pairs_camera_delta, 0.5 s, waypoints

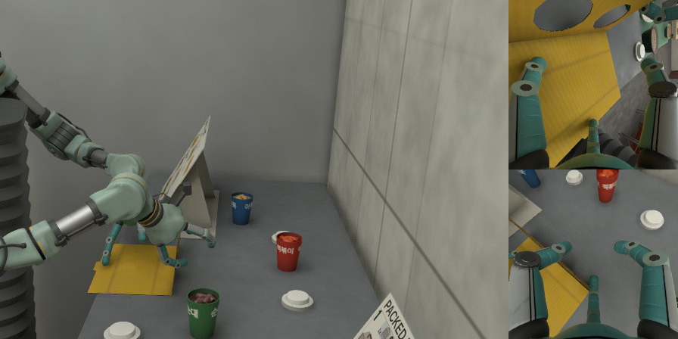R -137 169 1361, 49 50 72, 30 68 -67, 72, tips 0 -44 146, 38 22 147, -37 23 147. L -285 201 1475, 20 85 -49, 30 -53 -80, 142, tips 0 82 147, 71 -39 147, -71 -41 147. Base. Camera 683, 6 -96 -29

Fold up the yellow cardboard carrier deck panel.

R: position x=-3 y=-1 z=-1 rotation rx=+0.2 ry=+0.1 rz=+0.1 grip=+1 thumb thumb_x=+0 thumb_y=+0 thumb_z=-1 index index_x=+0 index_y=+1 index_z=+0 middle middle_x=-3 middle_y=-4 middle_z=+0 | L: position x=-2 y=+4 z=+2 rotation rx=-0.5 ry=-0.3 rz=+1.0 index index_x=-2 index_y=-10 index_z=-2 middle middle_x=+1 middle_y=+0 middle_z=+0 | base forward=+0 left=+0 turn_left=+0.0
